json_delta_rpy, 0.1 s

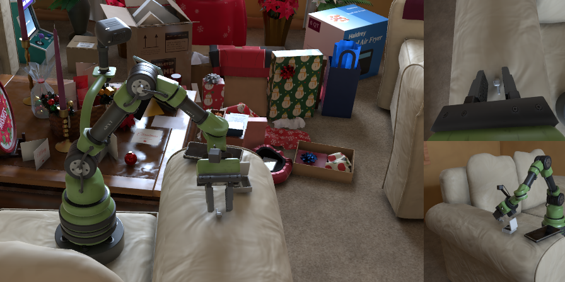R 325 -134 34, 7 -73 -68, -100 -10 0, 30. Camera 251 -1113 840, 4 84 -54, 100 -2 5

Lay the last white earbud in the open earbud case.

{"arm": {"position": {"x": 0.1, "y": -0.2, "z": -0.3}}}
